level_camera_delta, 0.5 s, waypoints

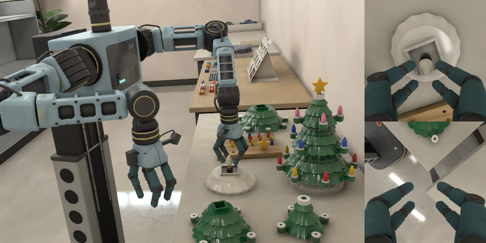R -105 436 752, 0 100 0, 66 0 -75, 36, tips 19 -26 131, 19 26 131, -19 26 131, -19 -26 131. L 120 557 1157, 0 100 0, -88 0 48, 31, tips 18 24 131, 19 -23 131, -19 -20 130, -19 20 130. Base. Camera 1406, -3 33 94, 100 9 0

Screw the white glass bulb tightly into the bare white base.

R500500500500500500501t500500500i500500500m500500500r500500500 L478500498500359500499t500499500i500500500m500496500r500502501 B500500500
